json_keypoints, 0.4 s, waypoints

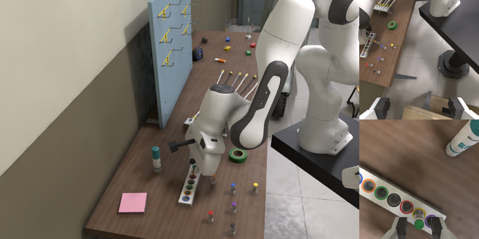R 590 -422 46, 31 -9 -95, -28 -96 0, 32. L 438 46 251, -20 -59 -78, -82 54 -19, 80. Camera 1034 272 782, -41 -72 -56, -85 52 -5
{"right": {"points": [553.0, -411.4, 159.0, 597.7, -397.3, 45.5, 583.1, -447.5, 45.5]}, "left": {"points": [461.9, 116.4, 345.1, 396.4, 72.7, 241.6, 478.7, 19.1, 260.6]}}

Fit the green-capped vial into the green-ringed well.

{"right": {"points": [553.0, -411.4, 159.1, 593.3, -412.5, 45.6, 587.6, -431.9, 45.6]}, "left": {"points": [461.9, 116.5, 345.0, 396.4, 72.9, 241.6, 478.6, 19.2, 260.5]}}
